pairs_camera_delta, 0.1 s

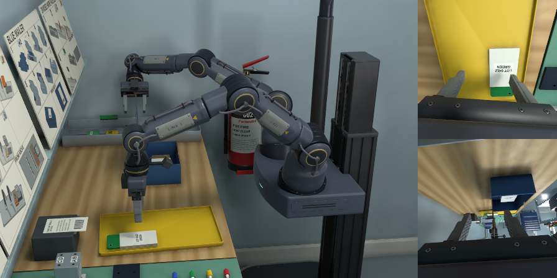R -293 -117 2157, 6 87 -48, 99 -2 10, 62. L -201 207 1584, 1 93 37, 5 37 -93, 84. Base. Camera 1641, 0 -93 -37

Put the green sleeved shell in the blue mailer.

R: position x=+0 y=+0 z=+0 | L: position x=-9 y=+24 z=-30 rotation rx=+0.3 ry=-5.2 rz=-1.7 | base forward=+0 left=+0 turn_left=+0.0
